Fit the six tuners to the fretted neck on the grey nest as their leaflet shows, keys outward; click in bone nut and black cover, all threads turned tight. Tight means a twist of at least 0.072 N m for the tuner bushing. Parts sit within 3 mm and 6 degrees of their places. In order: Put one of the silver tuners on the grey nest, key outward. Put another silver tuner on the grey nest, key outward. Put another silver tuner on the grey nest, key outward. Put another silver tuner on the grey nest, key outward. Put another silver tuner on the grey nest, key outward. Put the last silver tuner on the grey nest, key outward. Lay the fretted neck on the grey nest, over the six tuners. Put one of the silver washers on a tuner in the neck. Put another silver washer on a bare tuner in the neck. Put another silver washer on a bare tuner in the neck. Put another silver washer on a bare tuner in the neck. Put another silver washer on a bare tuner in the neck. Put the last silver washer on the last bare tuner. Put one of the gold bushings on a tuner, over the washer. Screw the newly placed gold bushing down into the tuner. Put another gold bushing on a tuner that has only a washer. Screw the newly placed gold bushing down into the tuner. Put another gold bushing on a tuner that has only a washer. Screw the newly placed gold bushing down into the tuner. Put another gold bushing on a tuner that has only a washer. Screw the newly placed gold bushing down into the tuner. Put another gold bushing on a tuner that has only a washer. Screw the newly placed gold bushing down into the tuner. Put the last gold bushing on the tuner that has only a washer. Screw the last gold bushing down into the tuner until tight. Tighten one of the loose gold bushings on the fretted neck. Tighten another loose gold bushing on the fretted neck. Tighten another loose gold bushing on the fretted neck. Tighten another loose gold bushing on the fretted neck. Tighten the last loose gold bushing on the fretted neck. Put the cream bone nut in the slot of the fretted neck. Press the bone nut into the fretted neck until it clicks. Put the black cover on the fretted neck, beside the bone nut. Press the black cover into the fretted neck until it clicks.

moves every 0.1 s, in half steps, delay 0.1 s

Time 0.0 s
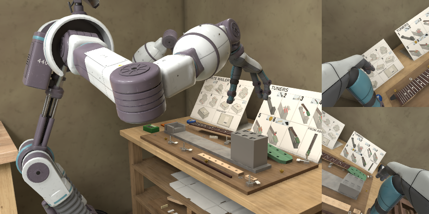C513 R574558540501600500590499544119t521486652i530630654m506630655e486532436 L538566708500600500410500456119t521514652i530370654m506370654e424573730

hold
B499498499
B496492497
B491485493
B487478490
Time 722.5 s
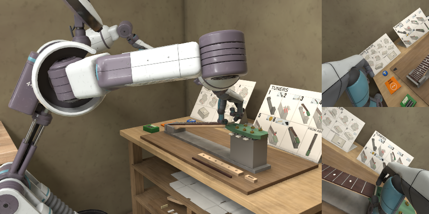C513 R571596589503600503587496549021t524529634i525586636m509555584e539515462 L479551721500600500407500464035t523480640i523404641m509445593e344530716

Rt500498500i500501500 L550562499502498496500t501490495i502509496
R500498498t500498500i500501500 L560574499502496496500t500496500i500500499
R501484488t500496500i500503500 L564580498t500500499i500500499m500500498
R500468474t500496500i499505499m500500504e485482470 L569582496502496496500t500506500i500502500m499500500
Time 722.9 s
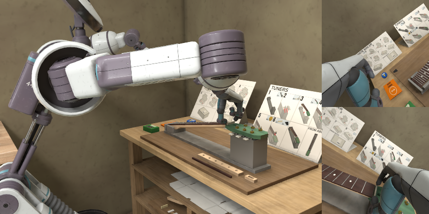C513 R570595589503600502587496549024t524527634i525588636m509555584e539515462 L490564720502600500407502462022t524471634i525411635m509445593e351530719

R497460445m500500506e471478445 L567582496t500502500i500504501
R495462419500502500500m500500507 L565582496502496496500t500497500i500504500m500500501
R497464403500504502500m500500505 L567580496503496494500i500503500
R497468399500504502500 L569582496503496494500t500495500
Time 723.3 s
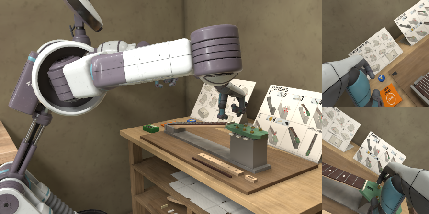C513 R570587576503600503588496548029t524524634i524592635m509554590e533512451 L505582720503600501408503460021t524472633i525415635m508445593e362533723

R497464401498504502500e440498412 L568582498t500496500
R495464401498506502500m500500501e435498416 L566584498502496496500
R495464401498506502500 L566584500503496494500t500500499i500502499m500500499
R495466399498506502500 L568582498503496494500t500501500i500501500m500500501
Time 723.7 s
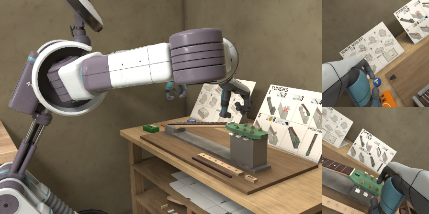C513 R569580555503600502589497545029t524524634i524592635m509554593e520513432 L519600719505600502410506458016t524467633i526417635m509445593e376539725

R497464399498506504500 L569582496502496496500m500500501e568532502
R497464401500506504500 L567582496502496496500t500498500i500502500m500500498e568530500
R497464401500506502500 L564576500t500499500i500499500m500500499
R497464401498506502500 L556572499502498496500t500499500i500499500m500500501
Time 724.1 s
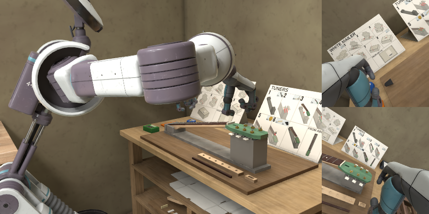C513 R567573533501600502591498541029t524524634i524592635m509554593e504519415 L533617719507600503411508456015t524467633i526419635m509445592e391546725

R497462401 L540556500m500500501
R495464401498504502500 L524542500
R495464399498506502500 L512522501
R497464399498506502500
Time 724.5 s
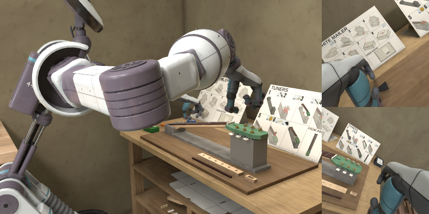C513 R566565512501600501593498538029t524524634i524592635m509554593e488527403 L541628718508600503411509455015t524467633i526417635m509445593e400552724

R497464401500506502500
R497464401500506502500
R497466405498504502500
R498470415498504502500
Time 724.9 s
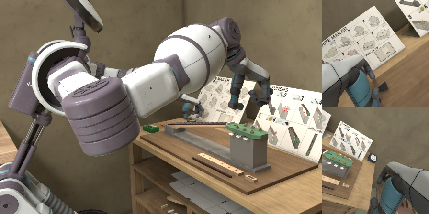C513 R565557491501600502594499534029t524524634i524592635m509554593e473535396 L541628718509600504411510455015t524467633i526417635m509445593e401553724

R498476434
R500484454
R500492476
hold
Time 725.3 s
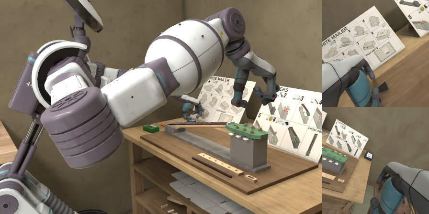C513 R565553478500600501595500532029t524524634i524592635m509554593e465539393 L541628718509600504411510455015t524467633i526417635m509445593e401553724

hold
hold
hold
L501514490500498500500
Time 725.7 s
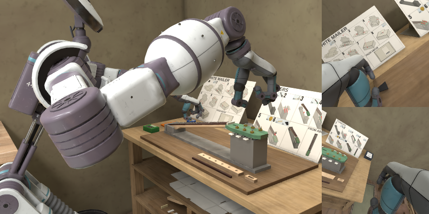C513 R564553478500600501595500532029t524524634i524592635m509554593e464539393 L541628719509600504411510455015t524467633i526417635m509445593e401553724

L504526482
L504530482
L503524490
L502520498
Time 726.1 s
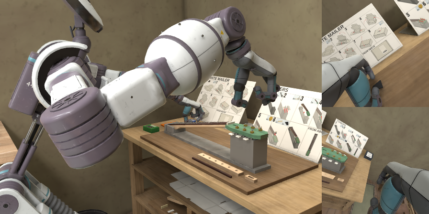C513 R565553478500600501595500532029t524524634i524592635m509554593e465539393 L542633716509600504412510454015t524467633i526417635m509445593e402555724

L502518500
hold
L500504500
hold
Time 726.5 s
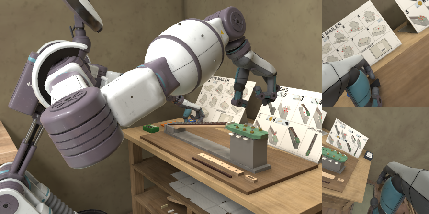C513 R565553478500600501595500532029t524524634i524592635m509554593e465539393 L542636716509600504412510454015t524467633i526417635m509445593e403557723

Lt500497500i500503500
Lt500495500i500505500
hold
Li501505500
Li501505500
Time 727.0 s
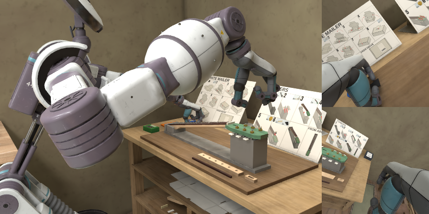C513 R564553478500600501595500532029t524524634i524592635m509554593e465539393 L542636716509600504412510454009t524462633i526422635m509445593e403557723

Lt500499500i501505500
Lt500498500i500505500
Lt500500499i500501499
Lt501498498i501503498m500500496
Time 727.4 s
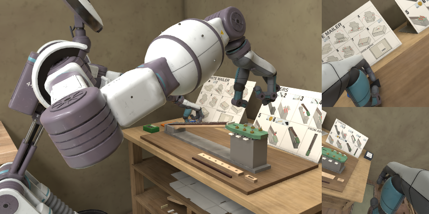C513 R564553478500600501595500532029t524524634i524592635m509554593e465539393 L542636716509600504412510454006t524462634i527426636m509445593e403556723

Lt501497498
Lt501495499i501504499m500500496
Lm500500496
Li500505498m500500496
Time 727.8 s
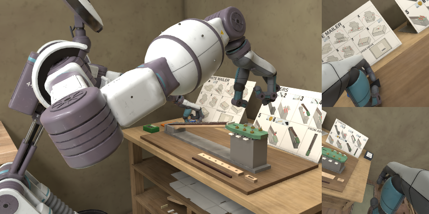C513 R564553478500600501595500532029t524524634i524592635m509554593e465539393 L542636716509600504412510454006t524462633i527426636m509445588e403557723

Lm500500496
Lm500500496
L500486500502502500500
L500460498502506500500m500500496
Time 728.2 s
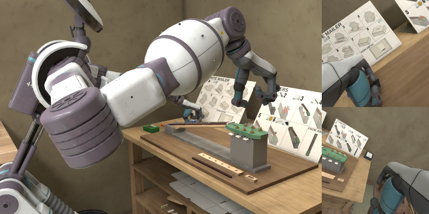C513 R564553478500600501595500532029t524524634i524592635m509554593e465539393 L542636715509600504411510455006t524461633i527426636m509445583e403556723

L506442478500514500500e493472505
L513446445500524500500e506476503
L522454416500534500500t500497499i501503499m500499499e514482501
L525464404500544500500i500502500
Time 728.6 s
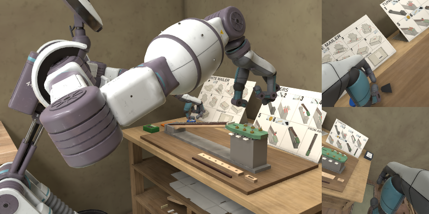C513 R564552478500600501595500532029t524524634i524592635m509554593e465539393 L544625708510599504406511467000t525458632i527431634m509445579e402552724

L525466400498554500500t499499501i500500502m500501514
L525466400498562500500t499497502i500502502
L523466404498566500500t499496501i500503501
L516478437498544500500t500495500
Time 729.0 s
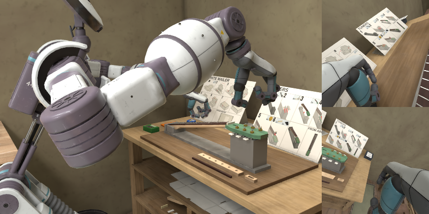C513 R564553478500600501595500532029t524524634i524592635m509554593e465539393 L549617686511599500401511507000t524455633i528433635m509446592e408550724

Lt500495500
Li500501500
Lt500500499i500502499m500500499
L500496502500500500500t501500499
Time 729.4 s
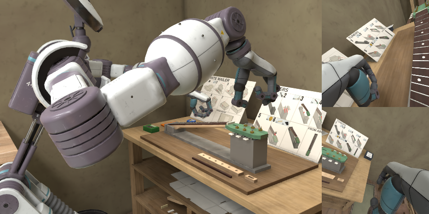C513 R565553478500600501595500532029t524524634i524592635m509554593e464539393 L550616681510599498403511520000t524451634i528434636m509446593e412550723

L497488506500496500500t501505500i500497499
L496486518500492500500t500511502i498487500
L493502537500488500500t500514501i498486500m500500501
L487524557500486500500i499488500
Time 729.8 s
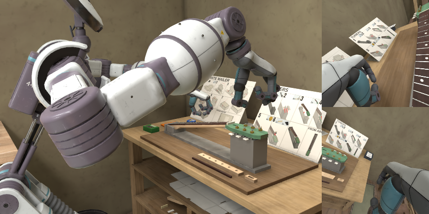C513 R565553477500600501595500532029t524524634i524592635m509554593e464539393 L550613684511599498402511516003t524459634i527426635m509446592e410549723

L483538575500484500500t500505499i499494500
L480542583500484500500
L483542579500482502500e478502502
L486538567500484500500e482498502
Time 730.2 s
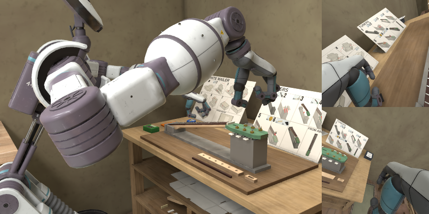C513 R564553478500600501595500532029t524524634i524592635m509554593e464539393 L546621700510599499401510504014t524466633i526418635m509446593e405550724

L492532547502488500500e488502501
L494526526502492500500
L499514510
hold
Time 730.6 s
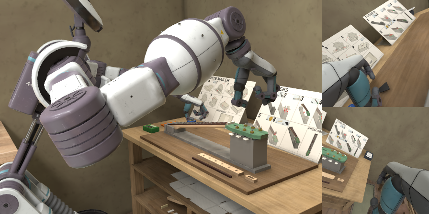C513 R564553478500600501595500532029t524524634i524592635m509554593e464539393 L544628708510600500401510496014t524466633i526417635m509446593e402551724

hold
L497514486
L494528475
L496532478
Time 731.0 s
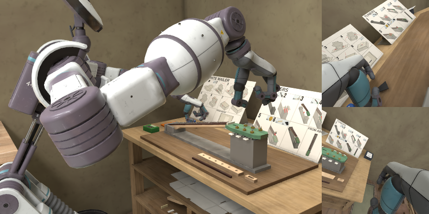C513 R564553478500600501595500532029t524524634i524592635m509554593e464539393 L544630707510599500401510496014t524466633i526417635m509446593e402552724

L499524488
L500520496
L500520498
L500512500
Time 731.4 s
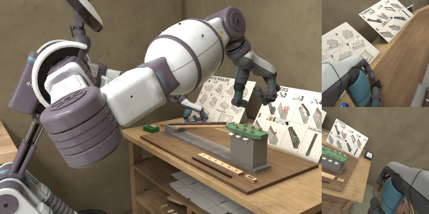C513 R565553478500600501595500532029t524524634i524592635m509554593e464539393 L544635704510599501401510496014t524466633i526417635m509446593e403554724

hold
hold
L500500500t500497500i500503500
Lt500495500i501505500
hold
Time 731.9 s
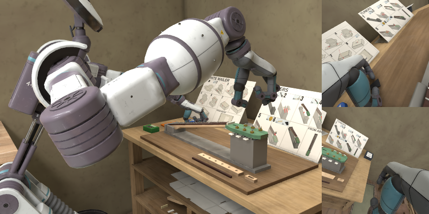C513 R564553478500600501595500532029t524524634i524592635m509554593e464539393 L544636704510599501401510496014t524466633i526418635m509446593e403555723

Li501505500
Li500505500
Lt500499500i500505500
Lt500502500i500501500
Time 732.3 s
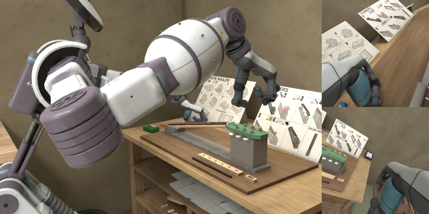C513 R564553478500600501595500532029t524524634i524592635m509554593e464539393 L544636704510599501401510496006t524462633i526425636m509446593e403555723

Lt500499498i500502498m500500498
Lm500501496
Lt501496499i501504499
Lm500500496
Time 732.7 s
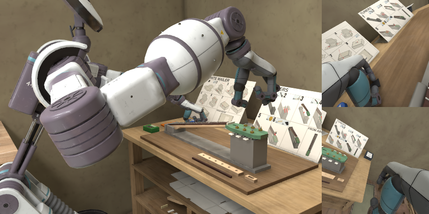C513 R564553478500600501595500532029t524524634i524592635m509554593e464539393 L544636704510599501401510496006t524462632i527426635m509447590e403555723

Lm500500496
Lt501496499i501505498m500500496
L500486500500502500500m500500496
L500460498500506500500m500500496
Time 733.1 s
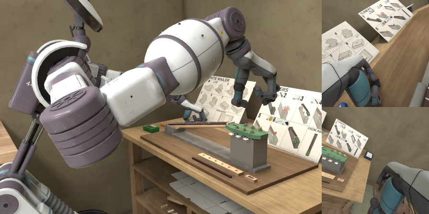C513 R564553478500600501595500532029t524524634i524592635m509554593e464539393 L544636704510599501401510497005t524462633i527426636m509447585e403555723

L506442476500514500500
L515442443500522500500m500499497e518480502
L522450416500534500500e532484499
L525460406500544502500e543490496
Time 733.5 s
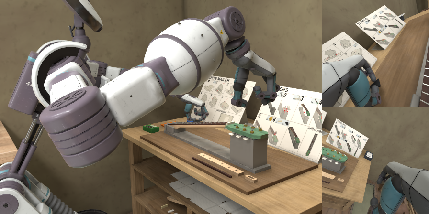C513 R564553478500600501595500532029t524524634i524592635m509554593e465539393 L546625696511599500401511509005t524462633i527427635m509446581e404551724

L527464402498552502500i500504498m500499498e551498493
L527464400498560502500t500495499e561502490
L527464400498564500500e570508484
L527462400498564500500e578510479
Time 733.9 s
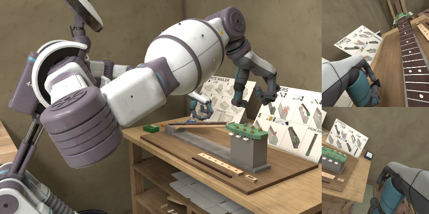C513 R564553478500600501595500532029t524524634i524592635m509554593e465539393 L551617676509600496412510547005t524461633i527427635m509445579e414550722

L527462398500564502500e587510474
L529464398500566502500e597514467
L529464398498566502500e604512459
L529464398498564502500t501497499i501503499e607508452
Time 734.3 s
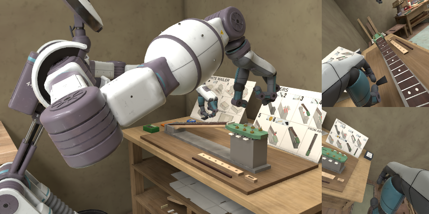C513 R564553478500600501595500532029t524524634i524592635m509554593e465539393 L557609654506600492444510582000t524458633i527430634m509445578e432552717

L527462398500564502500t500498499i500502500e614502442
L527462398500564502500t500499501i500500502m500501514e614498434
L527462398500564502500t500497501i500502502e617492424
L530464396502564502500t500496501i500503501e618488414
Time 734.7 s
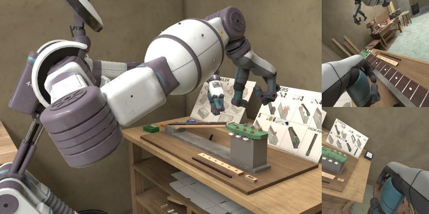C513 R564553478500600501595500532029t524524634i524592635m509554593e465538393 L562600633502599490487510599000t524456632i528431635m509446587e455553706

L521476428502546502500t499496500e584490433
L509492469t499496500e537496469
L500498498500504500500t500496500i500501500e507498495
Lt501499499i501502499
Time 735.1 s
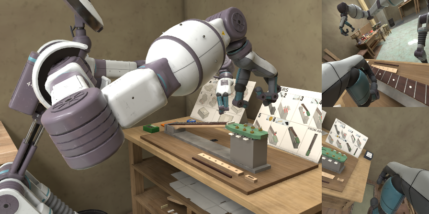C513 R565553477500600501595500532029t524524634i524592635m509554593e465539393 L565596620499600490513510599000t524451633i528434636m509446592e472551693

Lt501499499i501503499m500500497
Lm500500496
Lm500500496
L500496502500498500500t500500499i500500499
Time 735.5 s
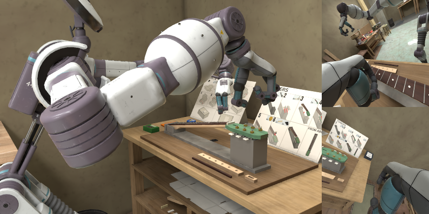C513 R565553478500600501595500532029t524524634i524592635m509554593e465539393 L565596621499600490514510599000t524451633i528435636m509446589e471551693

L499486510500496500500t500506500i499493500m500500502
L498494524500492500500t500512501i498486500m500500504
L498518540500486500500t500514502i498484500m500500505
L499546558500482500500
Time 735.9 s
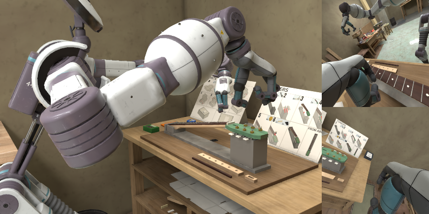C513 R564553478500600501595500532029t524524634i524592635m509554593e465539393 L565595624499600490509510599005t524460633i527424635m509446591e470550695

L501560572500482500500t500504500e457522528
L499568578500482500500t500501499e459522526
L499570578500482500500e462526523
L498578562500482500500e464532517
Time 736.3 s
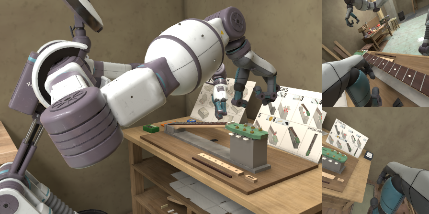C513 R565553478500600501595500532029t524524634i524592635m509554593e464539393 L565608639500600490496510599015t524466634i526417635m509446593e462555700

L501584536500482500500e473534510
L501578514500484498500e480532504
L502560500500488498500e488526501
L502536496
